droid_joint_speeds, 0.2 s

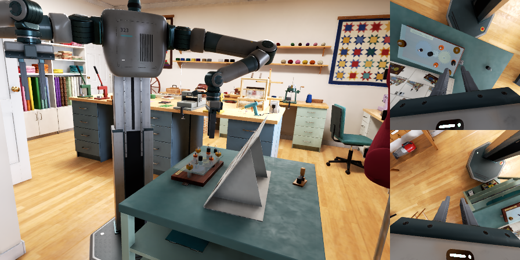R joints 70 76 -67 136 -91 95 -133, 403 -379 337, 0 0 -100, -20 98 0, 33. L joints 80 64 -121 140 -126 69 -22, 339 307 147, 0 0 -100, -96 28 0, 38. Torso joints 925. Base. Camera 1350 -190 442, -90 37 -24, 37 93 4

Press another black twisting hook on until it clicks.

[0.00, 0.00, 0.00, 0.00, 0.00, 0.00, 0.00, 0.75, 0.05, 0.55, -0.15, 0.08, -0.10, -0.10, -0.59, 0.71, 0.000, 0.000, 0.000, 0.00]
